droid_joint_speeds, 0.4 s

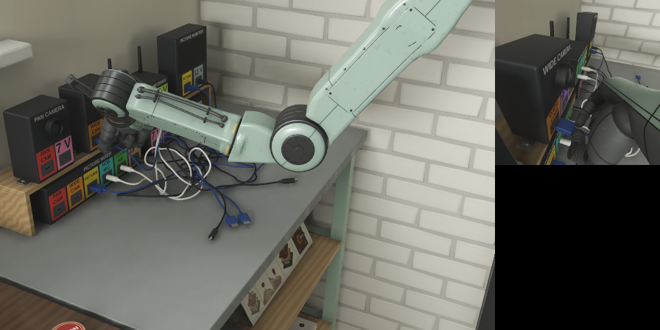R joints -19 29 77 -45 -93 113, 743 52 121, 49 -2 -87, -4 -100 0, 0, tips 21 44 128, 24 69 131, 8 53 87, -14 49 77. Torso joints 693. Base. Camera -47 1004 707, 39 -80 -46, -90 -45 2

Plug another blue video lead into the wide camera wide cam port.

[0.00, 0.07, -0.14, -0.01, 0.01, 0.09, 1.00, 0.002, 0.008, -0.009, 0.003, -0.010, -0.008, 0.000, 0.000, -0.015, 0.000, 0.001, -0.010, 0.000, 0.000, 0.000, 0.000]
